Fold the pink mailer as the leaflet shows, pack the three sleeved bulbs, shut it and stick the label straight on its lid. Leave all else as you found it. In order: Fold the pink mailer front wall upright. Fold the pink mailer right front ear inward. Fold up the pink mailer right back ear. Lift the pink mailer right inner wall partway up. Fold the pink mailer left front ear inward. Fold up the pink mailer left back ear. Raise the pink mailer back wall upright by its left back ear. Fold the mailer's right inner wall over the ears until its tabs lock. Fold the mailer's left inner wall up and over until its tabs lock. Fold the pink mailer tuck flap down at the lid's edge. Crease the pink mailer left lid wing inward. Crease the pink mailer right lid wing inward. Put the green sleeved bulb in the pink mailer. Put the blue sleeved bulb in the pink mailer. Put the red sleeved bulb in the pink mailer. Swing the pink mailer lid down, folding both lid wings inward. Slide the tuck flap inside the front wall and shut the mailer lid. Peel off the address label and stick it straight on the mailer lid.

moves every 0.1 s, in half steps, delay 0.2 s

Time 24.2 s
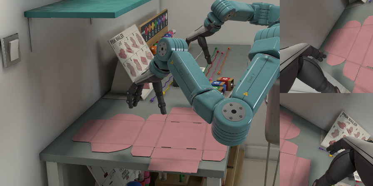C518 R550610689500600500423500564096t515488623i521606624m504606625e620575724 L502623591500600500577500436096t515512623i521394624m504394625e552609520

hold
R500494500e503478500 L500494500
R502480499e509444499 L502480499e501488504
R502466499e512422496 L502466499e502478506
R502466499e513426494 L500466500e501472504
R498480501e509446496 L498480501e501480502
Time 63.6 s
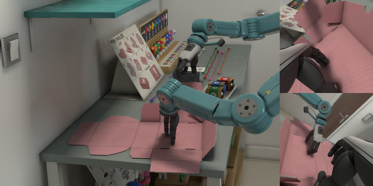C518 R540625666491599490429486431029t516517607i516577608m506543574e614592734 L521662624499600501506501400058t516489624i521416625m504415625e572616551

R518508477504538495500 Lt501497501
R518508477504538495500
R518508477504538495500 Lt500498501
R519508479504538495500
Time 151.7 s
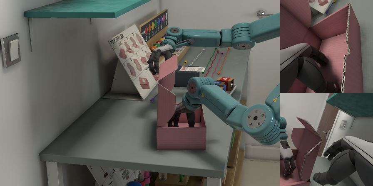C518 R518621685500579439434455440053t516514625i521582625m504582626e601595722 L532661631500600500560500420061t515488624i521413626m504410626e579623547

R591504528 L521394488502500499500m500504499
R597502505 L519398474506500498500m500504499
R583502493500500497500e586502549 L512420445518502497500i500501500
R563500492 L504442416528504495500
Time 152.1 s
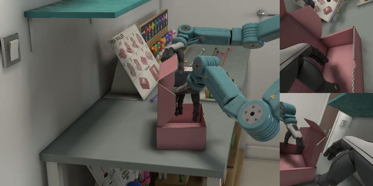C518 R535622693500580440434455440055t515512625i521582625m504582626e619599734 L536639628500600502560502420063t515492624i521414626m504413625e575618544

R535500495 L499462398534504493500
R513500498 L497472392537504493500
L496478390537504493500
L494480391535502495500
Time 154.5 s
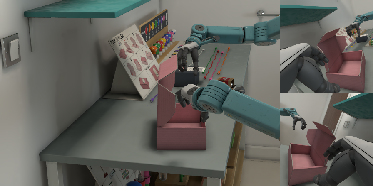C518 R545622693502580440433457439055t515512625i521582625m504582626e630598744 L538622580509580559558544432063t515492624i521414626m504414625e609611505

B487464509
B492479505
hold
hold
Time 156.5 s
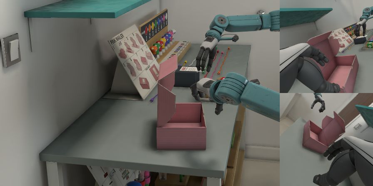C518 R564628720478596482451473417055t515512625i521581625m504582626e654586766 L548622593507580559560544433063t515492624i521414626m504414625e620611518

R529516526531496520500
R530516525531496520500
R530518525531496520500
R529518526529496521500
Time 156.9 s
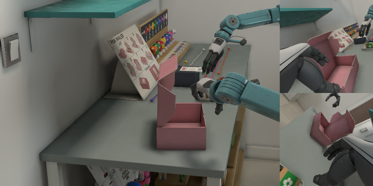C518 R570632726463593503457486411055t515512625i521581625m504582626e663576768 L548622593507580559560544433063t515492624i521414626m504414625e620612518

R525516524528496519500
R516508513518498512500
hold
hold
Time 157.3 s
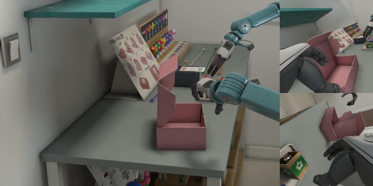C518 R575635732450584521461500408055t515512625i521581625m504582626e668567769 L548622593507580559560544433063t515492624i521414626m504414625e620611518

hold
R500528500
R497554500500498500500
R497566500
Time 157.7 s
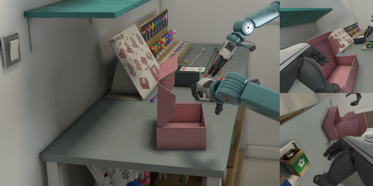C518 R575635732450584522461500408055t515512625i521581625m504582626e668568769 L548622593507580559560544433063t515492624i521414626m504414625e620611518

R497564500
R500556500
R500546500
R500538500
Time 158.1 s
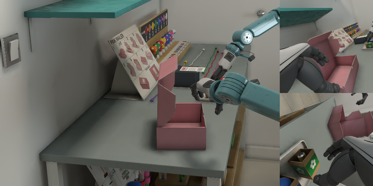C518 R574649732450584521462500408055t515512625i521581625m504582626e665577768 L548622593507580559560544433063t515492624i521414626m504414625e620611518

R500528500
R500514500
hold
hold
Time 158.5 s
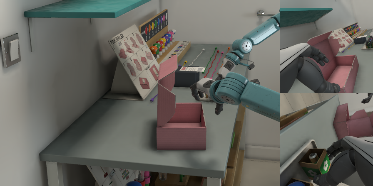C518 R574656732450584521462500408055t515512625i521581625m504582626e665581768 L548622593507580559560544433063t515492624i521414626m504414625e620611518

Rt500503500i500497500m500497500
Rt500505500i500495500m500494500
Ri500495500
Rt500505500i500495500m500494500
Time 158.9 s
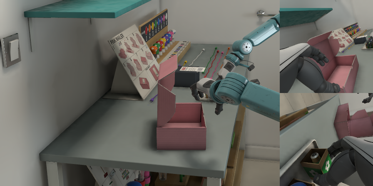C518 R575656732450584521462500408050t515514625i521579625m504579626e665581768 L548622593507580559560544433063t515492624i521414626m504414625e620611518

Rt500500499i500499500m500499500
Rt500504499i500498499m500499499
Rt500509499i500496499m500498499
Rt500511499i500494499m500497499
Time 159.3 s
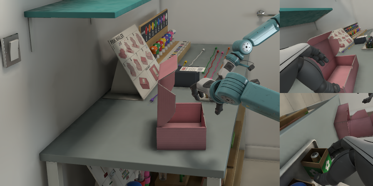C518 R575656732450584521462500408047t515515624i521576625m504576626e665581768 L548622593507580559560544433063t515492624i521414626m504414625e620611518

R500496500
R500474500t501511499i500493500m500495499
R500448500
R499426498
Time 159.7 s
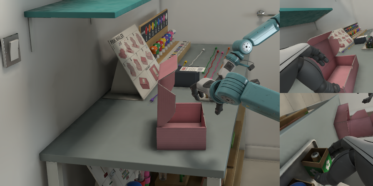C518 R575654732450584521462500408045t515517624i521576625m504576625e665579768 L548622593507580559560544433063t515492624i521414626m504414625e620611518

R494416492500498500500
R480424468500494500500
R467440443500490500500
R456466424499488498500
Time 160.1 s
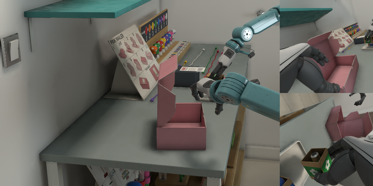C518 R573638729449584521463501407044t515517624i521576626m504576625e666573769 L549622593507580559560544433063t515492624i521414626m504414625e620611518

R447488412498486501500e430586481
R446498406498486501500
R446498406500486500500
R447500405500486500500
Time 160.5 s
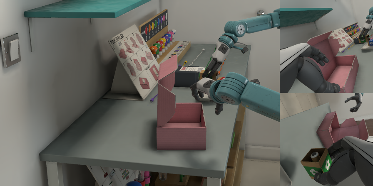C518 R562633711448584515473500404044t515517624i521576626m504576625e652589765 L548622593507580559560544433063t515492624i521414626m504414625e620611518

R446500406500484500500
R446500406500484500500
R446498406500486500500
R447498405500486503500
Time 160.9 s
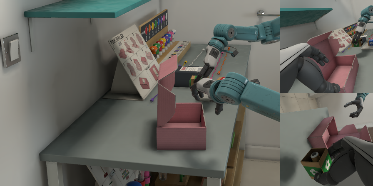C518 R551633691447584509484500401044t515517624i521576626m504576625e633602754 L548622593507580559560544433063t515492624i521414626m504414625e620611518

R451498403500488503500
R457500401500492500500
R461502397500496500500
R466502397
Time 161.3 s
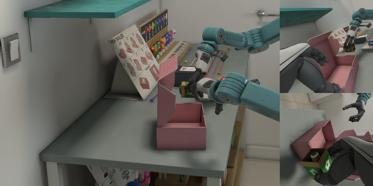C518 R540633670446584505492500400044t515517624i521576626m504576625e616606739 L548622593507580559560544433063t515492624i521414626m504414625e620611518

R469502397
R469502397
R469502394498498501500
R470502396
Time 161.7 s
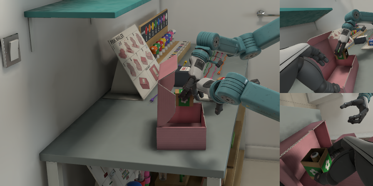C518 R533634648446584505492501400044t515517624i521576626m504576625e604608721 L548622593507580559560544433063t515492624i521414626m504414625e620611518

R471502400
R476502419
R483502441
R491502470
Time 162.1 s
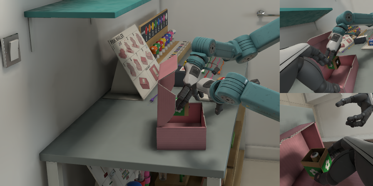C518 R527634627446584504493500400044t515517624i521576626m504576625e597605703 L548622593507580559560544433063t515492624i521414626m504414625e620611518

hold
hold
hold
R493522500
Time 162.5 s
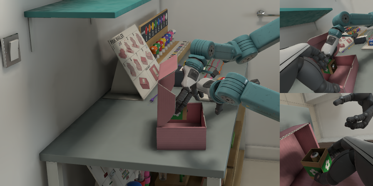C518 R525635623446584504493500400044t515517624i521576626m504576625e596605699 L548622593507580559560544433063t515492624i521414626m504414625e620611518

R487546502
R482566503
R481572501
R487564499e502504486
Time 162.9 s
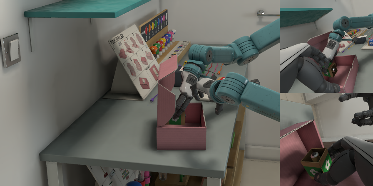C518 R523643624446584504493500400044t515517624i521576626m504576625e597607697 L548622593507580559560544433063t515492624i521414626m504414625e620611518

R493550500e497496495
R496536501e496496498
R498530501e498500497
R500516500e499498498
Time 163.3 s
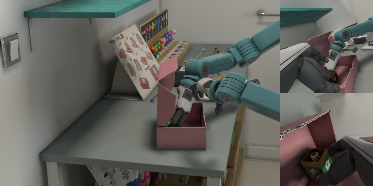C518 R521655624446584504493500400044t515517624i521576626m504576625e598607695 L548622593507580559560544433063t515492624i521414626m504414625e620611518

Re499498498
hold
R500502500
Rt500508499i499495499m500497500
Rt500503500i500498500m500499500
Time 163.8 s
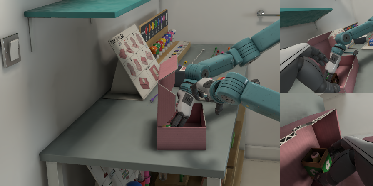C518 R521656624446584503493500400046t515515625i521576626m504577626e597607695 L548622593507580559560544433063t515492624i521414626m504414625e620611518

Rt500499500i500501500m500501500
Rt500499500i500501500m500501500
Rt501498500i500502500m500502500
Rt501498500i500502500m500503500
Rt500496500i500504500m500504500
Rt500498500i500504500
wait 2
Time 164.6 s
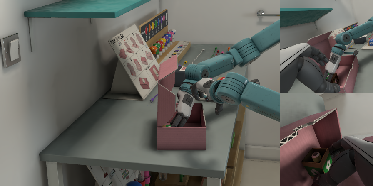C518 R521657624446584504493500400054t515512625i521581626m504581626e598607695 L548622593507580559560544433063t515492624i521414626m504414625e620611518

R500494500
R504472499
R510444500
R521420505
R529410516
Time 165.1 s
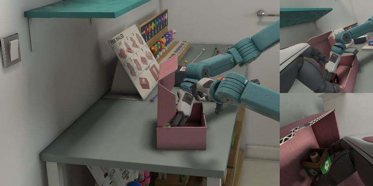C518 R521653623445584503493500400055t515512625i521582626m504581626e597606697 L548622593507580559560544433063t515492624i521414626m504414625e620611518

R532428548i500499500
R533458582
R534482603
R533492609
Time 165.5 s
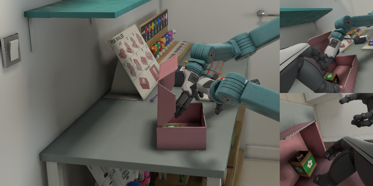C518 R528637630445584504493500400055t515512624i521581626m504581626e598603711 L548622593507580559560544433063t515492624i521414626m504414625e620611518

R532494610
R532494610
R532496610
R533496609502502499500
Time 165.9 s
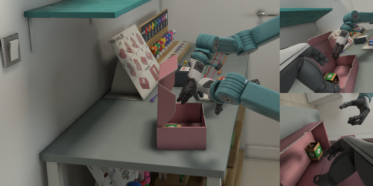C518 R535634653445584503493500400055t515512624i521581626m504581626e607603731 L548622593507580559560544433063t515492624i521414626m504414625e620611518

R536498607502506499500
R541500603499508498500
R546502602499510498500
R549502600500512500500
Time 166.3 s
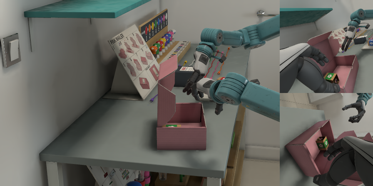C518 R542633676445584505491500400055t515512624i521581626m504581626e622600748 L548622593507580559560544433063t515492624i521414626m504414625e620611518

R551502599502514499500
R549502600502514499500
R549504600500514500500
R549504600500514500500
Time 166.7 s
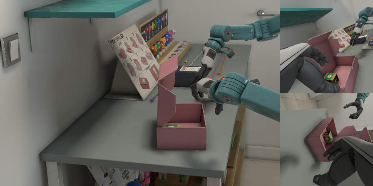C518 R553633698446584510482500402055t515512624i521581626m504581626e640593761 L548622593507580559560544433063t515492624i521414626m504414625e620611518

R549502600500512500500
R551502599500512500500
R549504600502514499500
R549504600502514499500
